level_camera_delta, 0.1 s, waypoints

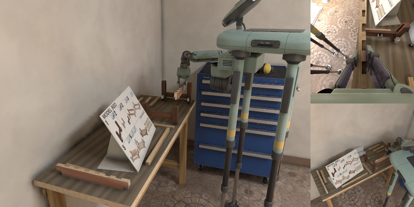R 160 482 1516, -20 71 -67, -96 0 29, 18. Base. Camera 660, -1 36 93, 100 2 0

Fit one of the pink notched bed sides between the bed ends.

R514520505505507499484 B501500500
